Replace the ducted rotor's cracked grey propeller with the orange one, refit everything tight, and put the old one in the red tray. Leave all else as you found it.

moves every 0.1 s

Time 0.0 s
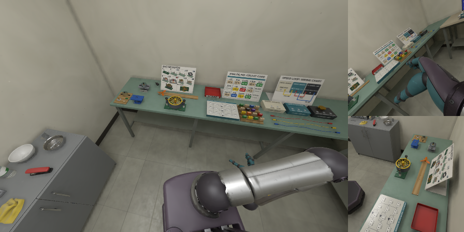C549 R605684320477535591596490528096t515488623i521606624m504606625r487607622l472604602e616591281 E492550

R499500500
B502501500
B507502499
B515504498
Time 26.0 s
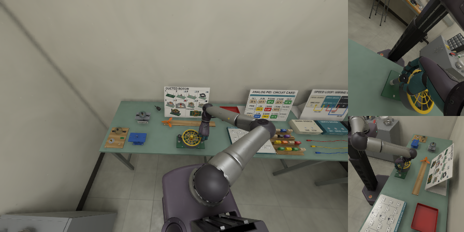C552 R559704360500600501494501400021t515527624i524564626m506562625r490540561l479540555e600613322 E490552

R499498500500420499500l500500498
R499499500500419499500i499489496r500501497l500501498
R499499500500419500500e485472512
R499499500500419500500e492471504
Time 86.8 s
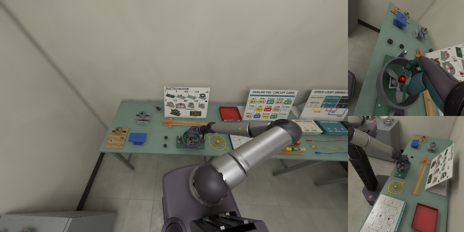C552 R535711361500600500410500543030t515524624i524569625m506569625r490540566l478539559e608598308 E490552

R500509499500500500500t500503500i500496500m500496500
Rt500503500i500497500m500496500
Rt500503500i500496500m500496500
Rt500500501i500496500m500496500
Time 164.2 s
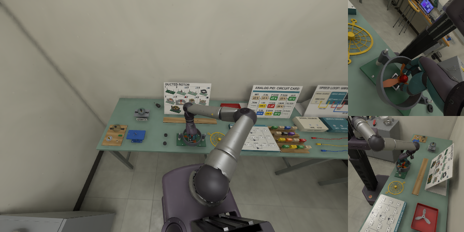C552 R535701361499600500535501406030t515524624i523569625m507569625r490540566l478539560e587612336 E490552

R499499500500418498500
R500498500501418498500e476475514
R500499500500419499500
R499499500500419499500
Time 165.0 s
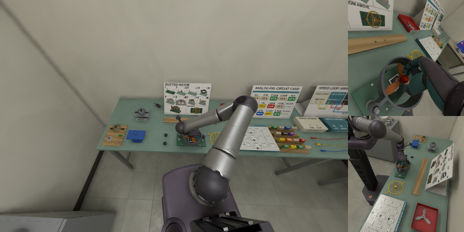C552 R536701362500600500586500550030t515524624i523569625m507569625r490540566l478539560e579594339 E490552

R499499497500419500500e525461466
R499499497500419500500
R499499496501418500500e531464454
R499498496501418500500e532469451
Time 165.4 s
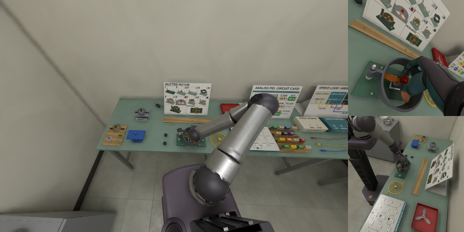C552 R535701363500600500518500598030t515524624i523569625m507569625r490540566l478539560e586582328 E490552

R500499495501418500500e533478451
R501499495500418500500e534492454
R503500495500418499500
R505500495500418499500t499502499
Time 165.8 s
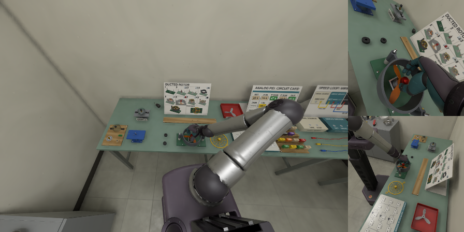C552 R533700362500600500436500577031t516523625i523569625m507569625r490540566l478539560e595577316 E490552

R506500496500418500500
R507500498500419500500
R506499499500419500500t499503500
R504499500499419500500
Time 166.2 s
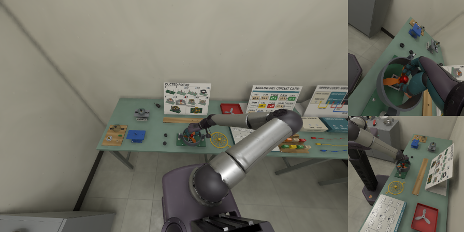C552 R534701361500600501400500500030t515525624i523569625m507569625r490540566l478539560e602588313 E490552

R502499500499419500500
R501498500499419500500t500500501
R501498500499419499500t500499500
R500498499499419499500
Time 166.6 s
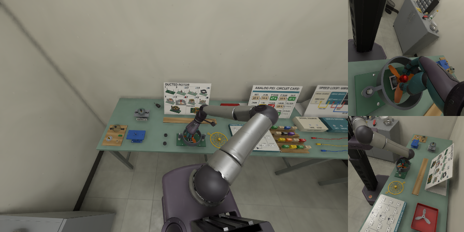C552 R535701361499600502435501424029t515525624i523569625m507569625r490540566l478539560e594596326 E490552

R500498499499419499500
R499498500499419499500
R500498500499419498500
R499498500499420498500e455490526
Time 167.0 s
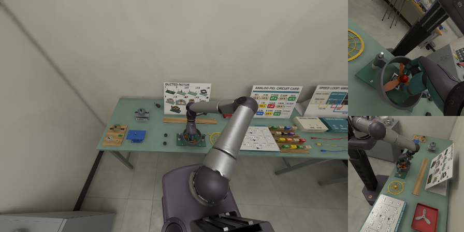C552 R535701361499600501516501401030t515525624i523569625m507569625r490540566l478539560e580595339 E490552

R499498500499438498500
hold
R500499500500483499500
R500499500500494499500
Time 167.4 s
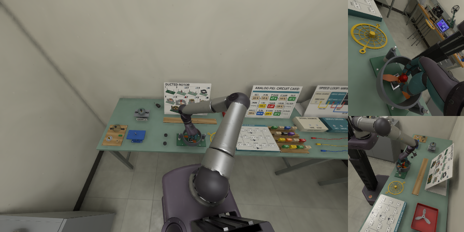C552 R535701361500600500556500417030t515525624i523569625m507569625r490540566l478539560e572593343 E490552

hold
R500499499
Rt500503500i500498500m500497500
R501499499500500500500t500505500i500496500m500496500
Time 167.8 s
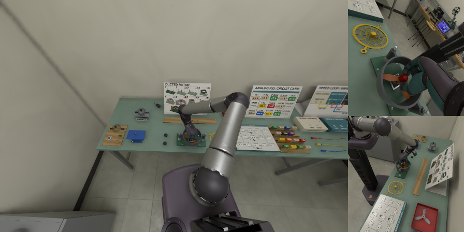C552 R535701361500600500557500418027t515526624i523568625m506567625r490540566l478539560e571593343 E490552

Rm500496500
Rt500504500i500496500m500495500
Rt500499500i500496500m500496500
Ri500496500m500495500
R500499499500501500500t501503500i500500499m500499500
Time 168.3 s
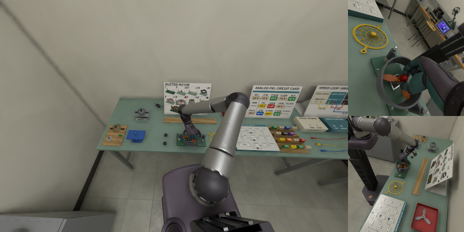C552 R535700361500600500557500418021t514527624i524563625m507562626r490540566l478539560e572593343 E490552

R500500499500509500500t502511497i500498499m500497498r500500498l501500499
R500500500500521500500t502518495i499495498m499495497r500500497l501500497
R500500499500540500500t502518494i499493498m499493496r500500497
R501499498500558500500t502517495m499492497r500500497l501500497e530511485
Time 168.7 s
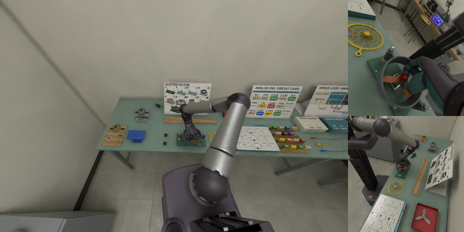C552 R535700361500600500542500409018t514530624i524563625m506562625r490540563l479539557e573594342 E490552

R501499498500571500500i499493498r500500497
R501499498500577501500r500500497l500500498
R500499499500579501500m500494497r500500497l500500498
R500499499500580501500e549498457
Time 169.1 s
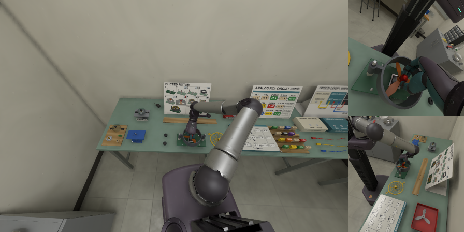C552 R535700361500600501477501403017t514530624i524563625m506561625r490540560l479539555e586595334 E490552

R500499498500579501500m500494498r500501497l500501498
R500499498500578501500
R500499498500577501500
R500499498500575501500r500501499l500501499
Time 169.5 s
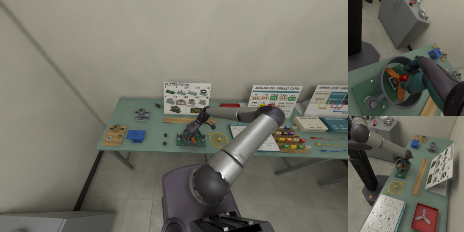C552 R535700361501600501408501460017t513530624i524562625m506562625r490541557l479540552e598592321 E490552

R500499498500572501500
R499499498500569501500
R499499498500566501500t504517495m500493497r499501499l500501499
R499499498500564501500
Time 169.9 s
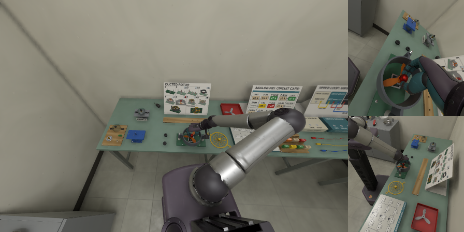C552 R535701362501600500406501533017t513530624i524562625m506561625r490542556l478541551e601584311 E490552

R499499498501562501500
R499499498501560500500
R499499498501559500500e474484524
R499499498500558500500
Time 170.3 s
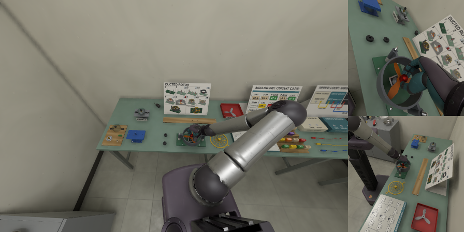C552 R535701362499600500445500583017t514529624i523562624m506561625r490542556l478542551e595576315 E490552

R499499498500559499500e473502533
R499500499500560499500
R499500498500562499500
R499500498500564499500e471523540
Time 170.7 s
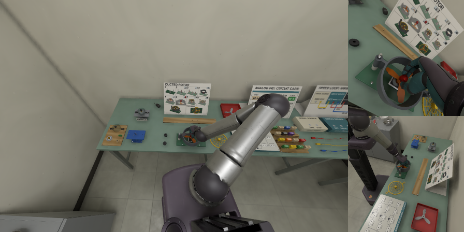C552 R535701362498600500505500600017t513529624i523562624m506561624r490542556l478542551e588578325 E490552

R499500498500567498500
R499499498499570498500e471533538
R499499498499573498500
R499500499499575499500e480538528
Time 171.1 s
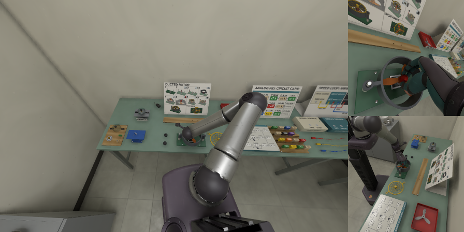C552 R536701362499600500563500577017t513529624i523562624m506561624r490542556l478542551e580586336 E490552

R499500499499577499500
R499500499499578499500
R499499499499579499500e496535511
R499499499499580500500
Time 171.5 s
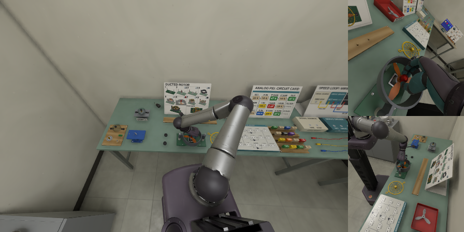C552 R536701361499600501600501497017t513529624i523562624m506561625r490542556l478542551e576597342 E490552

R499500499499580500500t505518495m500494498r500501500
R499500499499581500500e518530493
R500500499499581500500
R500500499499581500500
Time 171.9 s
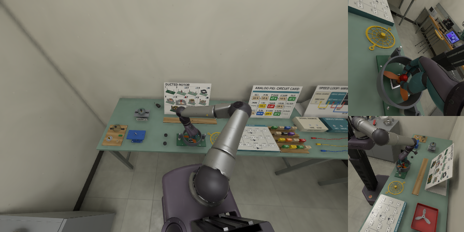C552 R535701361500600501563501423017t515530624i524563625m506562625r490543556l478542551e580606341 E490552

R501500499499581500500
R501500499500581500500e541519468
R501500499500581500500
R501500499500581501500
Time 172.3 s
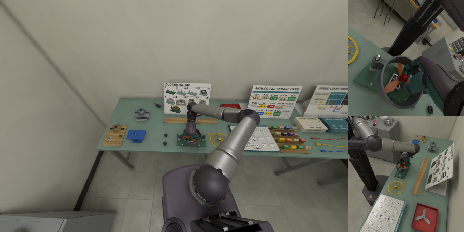C552 R535702361501600501483501401017t515530624i524563625m506561625r490543556l478542551e591612332 E490552

R501500498499581501500
R500500498499581501500
R500500498500582501500
R500500498500582501500
